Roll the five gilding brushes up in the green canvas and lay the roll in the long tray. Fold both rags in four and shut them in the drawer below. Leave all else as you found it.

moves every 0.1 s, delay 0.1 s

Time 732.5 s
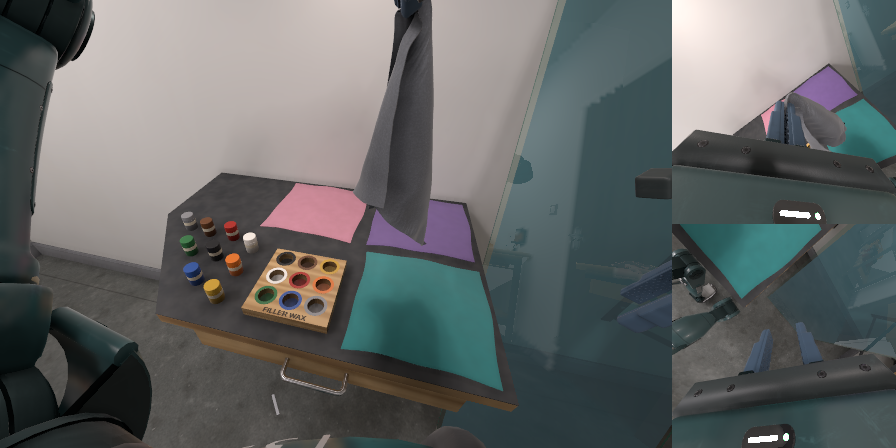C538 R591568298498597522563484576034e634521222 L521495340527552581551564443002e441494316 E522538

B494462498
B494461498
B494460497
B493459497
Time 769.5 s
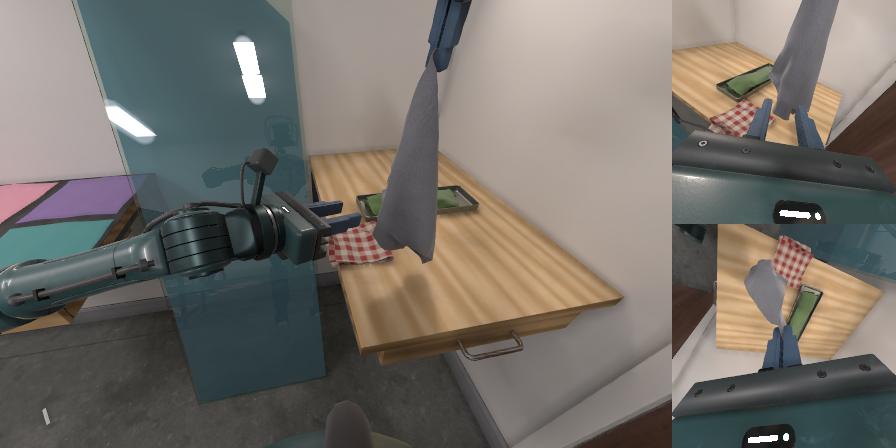C538 R536511354500597525428483567002e580495293 L507559337575524561563500422033e394563290 E502538

R498499504504488495500
R498498503505488494500
R498499504505488494500
R498499504505487494500
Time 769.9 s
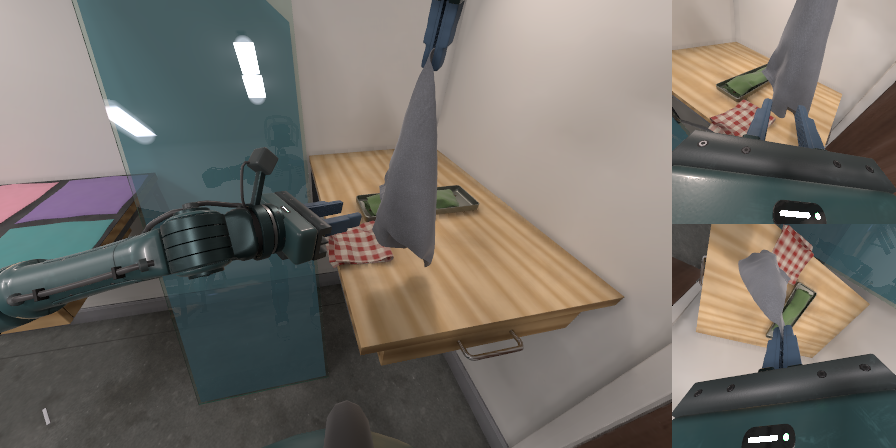C538 R535511356503595532416485552002e580494293 L507559337575524561563500422033e394563290 E502538

R498499503505488495500
R498499503505488495500
R497499503504488494500
R497499504504487494500
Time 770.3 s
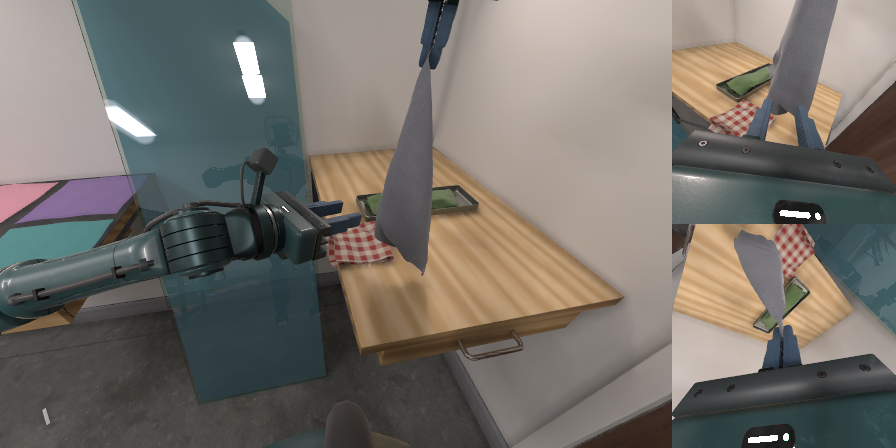C538 R534510358504592539407489536002e581495292 L507559337575524561563500422033e394563290 E502538

R497499504505488495500
R498499503505488495500
R497499503505488494500
R497499504505488494500
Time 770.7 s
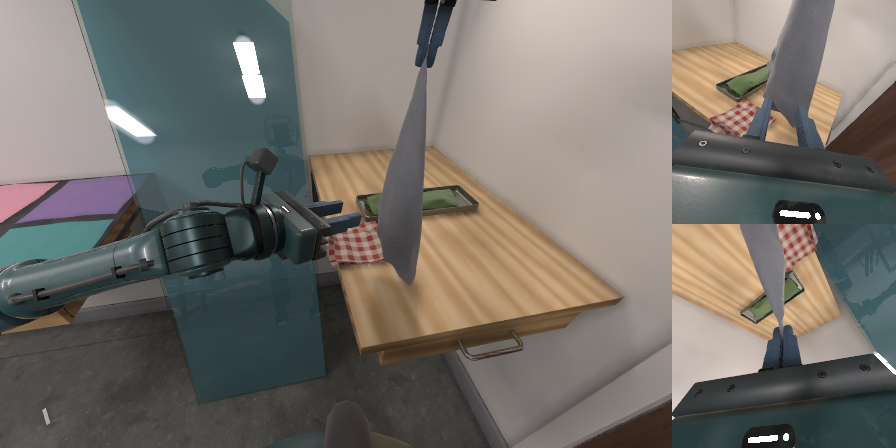C538 R533510359504589546402495518002e583495292 L507559337575524561563500422033e394563290 E502538

R497499503504490496500e503498498
R498499502502493497500
R499499500501496498500
hold
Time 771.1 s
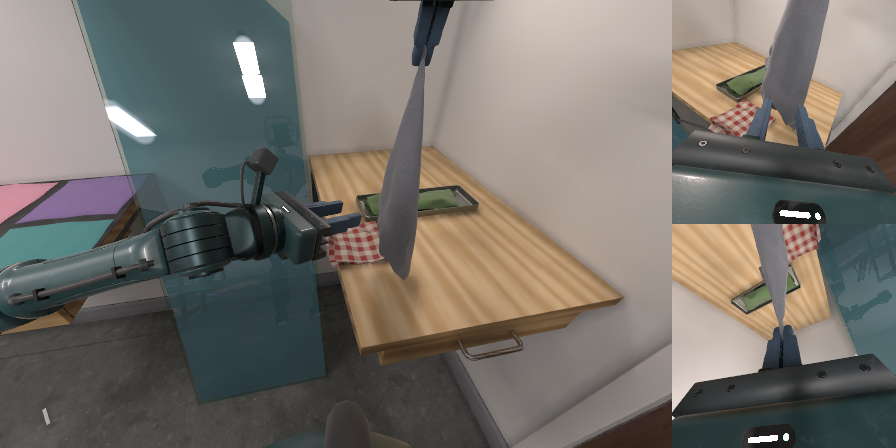C538 R532510360504587550400500507002e584495292 L507559337575524561563500422033e394563290 E502538

hold
hold
hold
hold
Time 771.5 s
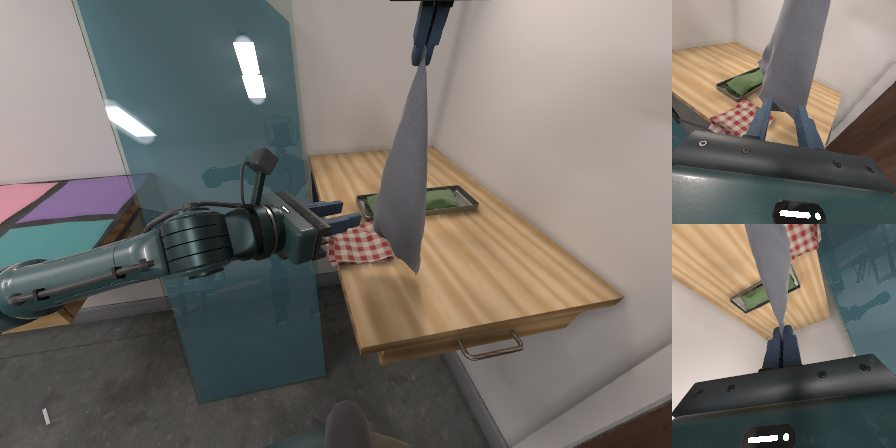C538 R532510360503586550400500507002e584495292 L507559337575524561563500422033e394563290 E502538

hold
hold
hold
hold
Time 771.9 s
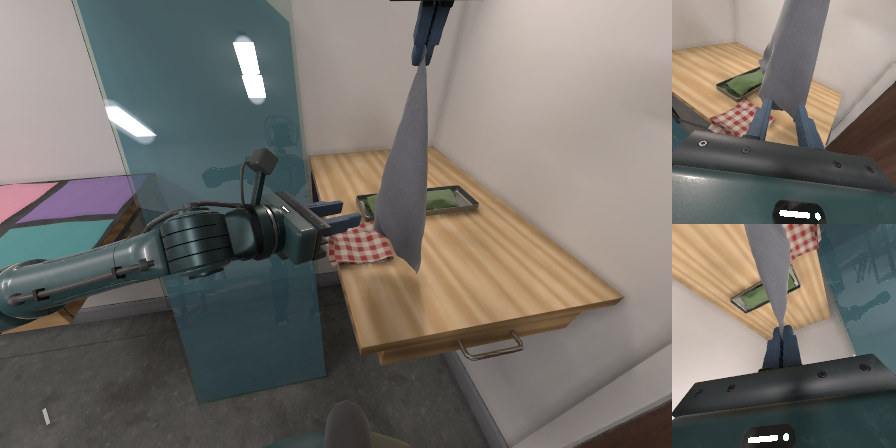C538 R532510360503587550400500507002e584495292 L507559337575524561563500422033e394563290 E502538

hold
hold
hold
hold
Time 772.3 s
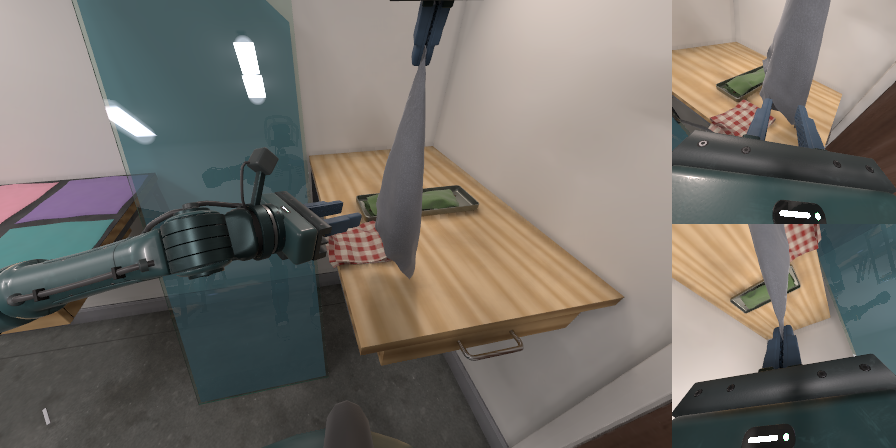C538 R532510360503587550400500507002e584495292 L507559337575524561563500422033e394563290 E502538

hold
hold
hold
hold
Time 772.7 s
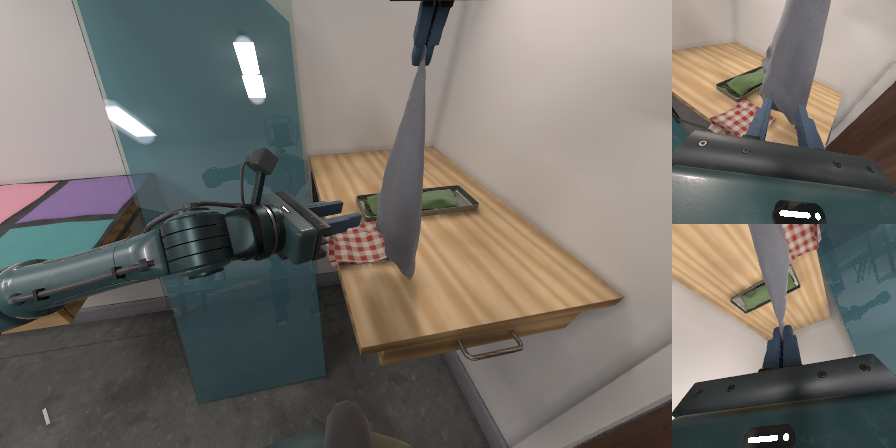C538 R532510360503587550400500507002e584495292 L507559337575524561563500422033e394563290 E502538

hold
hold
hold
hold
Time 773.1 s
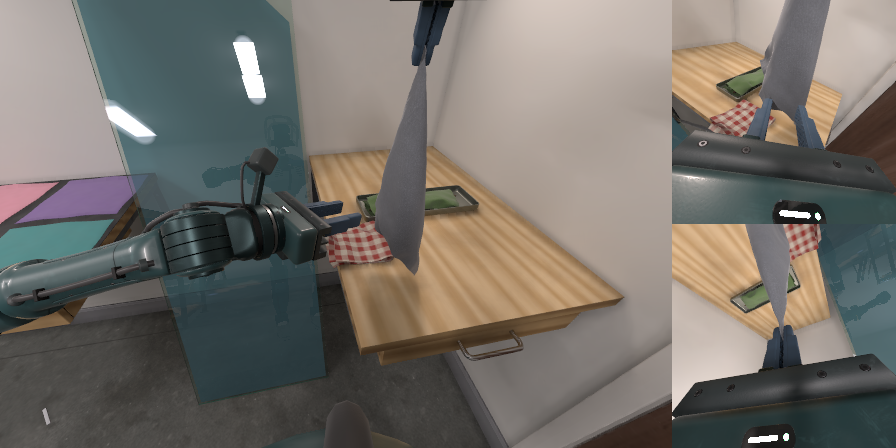C538 R532510360503587550400500507002e584495292 L507559337575524561563500422033e394563290 E502538

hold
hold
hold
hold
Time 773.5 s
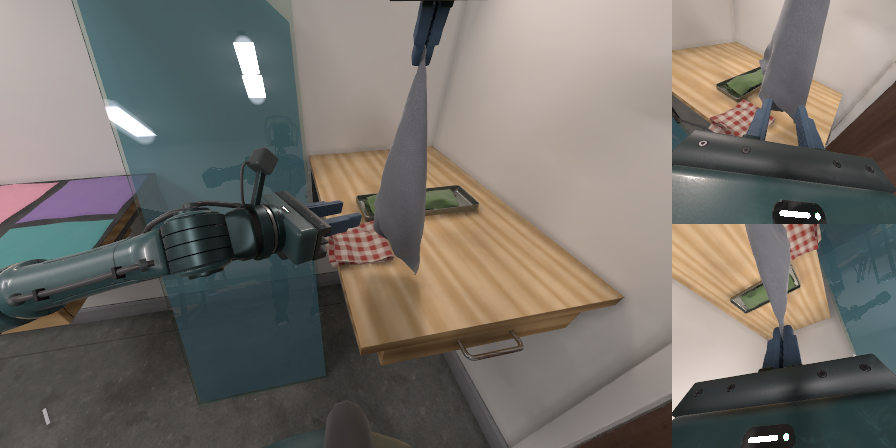C538 R532510360503587550400500507002e584495292 L507559337575524561563500422033e394563290 E502538

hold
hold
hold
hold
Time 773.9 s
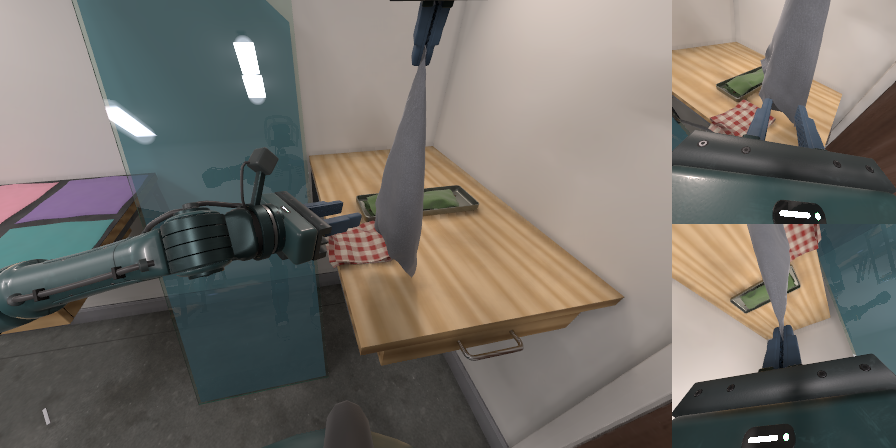C538 R532510360503587550400500507002e584495292 L507559337575524561563500422033e394563290 E502538

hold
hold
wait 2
R499500500500498500500 L495500500500502500500
R498500499500496500500 L489500500500504500500
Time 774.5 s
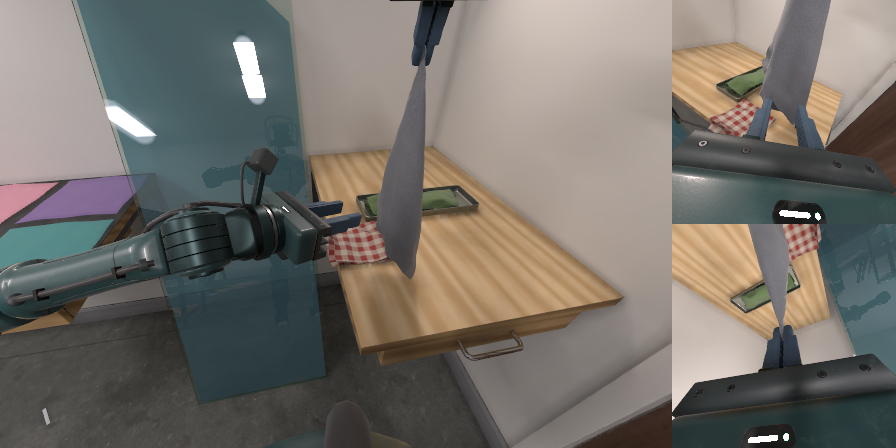C538 R532510360503587550400500507002e584495292 L507559337576524561563500422033e393563289 E502538

R496500498500493500500 L483499500500507499500
R495500497500491500500 L479499500501509499500
R495500497500490500500 L476499500501510499500
R495501498500491500500 L477499499500510499500
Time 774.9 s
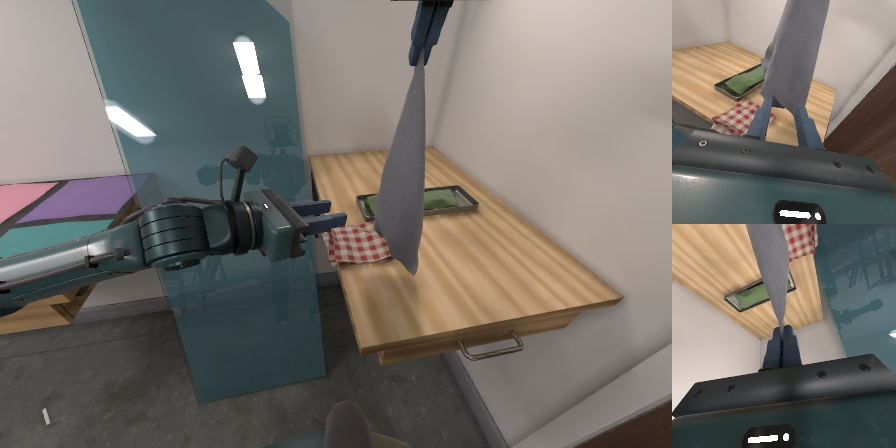C538 R530510359498586550400500497002e585496292 L500559337582523553554500416033e383554281 E502538

R496501498500493500500 L483499499500509499500e485463486
R497500498500495500500 L488499500500506499500e490466491
R498500499500496500500 L489499502
R498500499500496500500 L489500502500502500500
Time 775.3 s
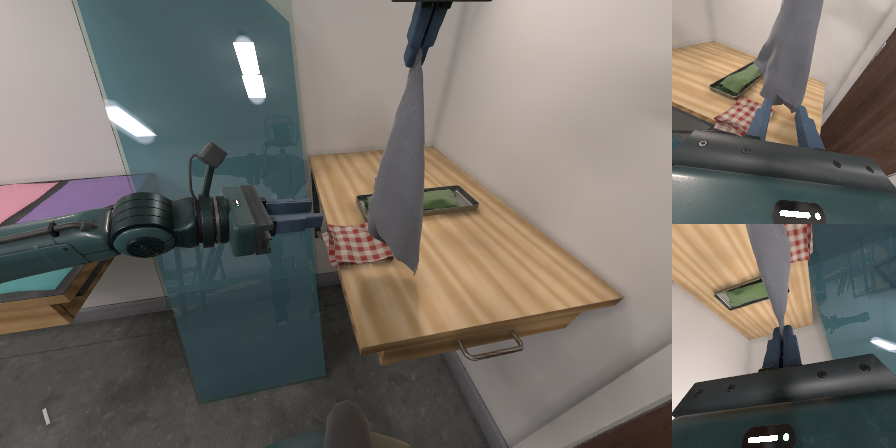C538 R529510358493586550401500487002e586497292 L493558336587522544545500411033e379541276 E502538

R498500499500496500500 L490500500500504500500e495501492
R497500498499494500500 L488499500501506499500e494515489
R495500496499492500500 L484499499501509499500e494523487
R492500493500490500500 L482500500500510499500e496521489
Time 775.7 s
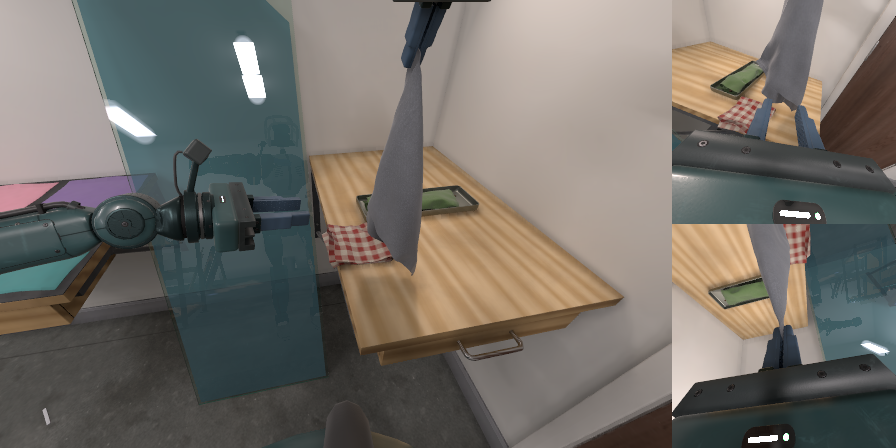C538 R527510358490587549402500480002e587497292 L487558337590521538539500408033e376546272 E502538

R489500490500490500500 L485499500500509499500e498514493
R489500489500490500500 L488500500500508500500e500509497
R488500489500490500500 L488500500500508500500e500507498
R488500489500490500500 L487500501500508500500
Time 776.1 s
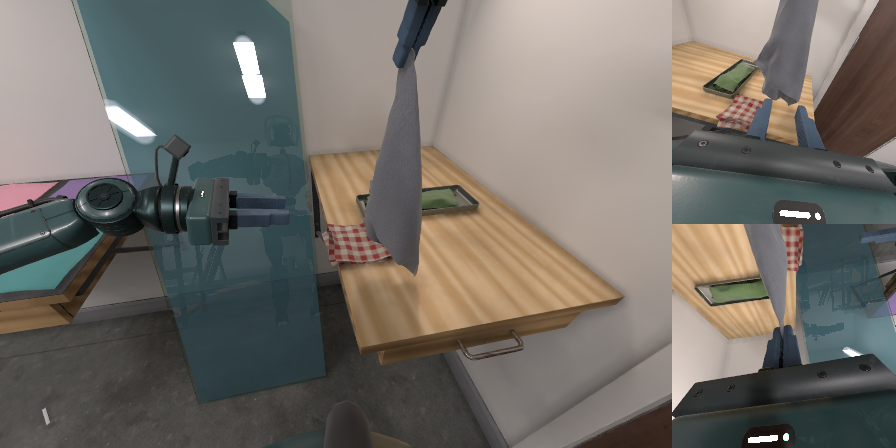C538 R523510353483587547406500466002e588498292 L481558337594521526527500404033e376550269 E502538

R489501489500490500500 L488501501500508500500
R489500489500489500500 L488500501500508500500
R489500489499489501500 L488500500500508500500
R488500488499490500500e501499500 L487500500500508500500
